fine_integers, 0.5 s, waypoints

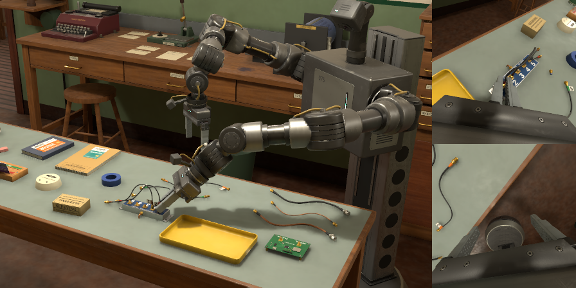R 577 -123 82, 0 0 -100, 0 -100 0, 110. L 818 163 37, 70 -21 -68, -30 -95 -1, 7. Camera 1330 1506 849, -41 -82 -40, -90 45 2
57655,-12338,8200,31410,-14,-15,11000,81759,16278,3668,27485,-4272,12022,729

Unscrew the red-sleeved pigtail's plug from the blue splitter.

57654,-12288,8247,31412,0,-5,11000,81627,16308,3748,28365,-1527,12360,2228
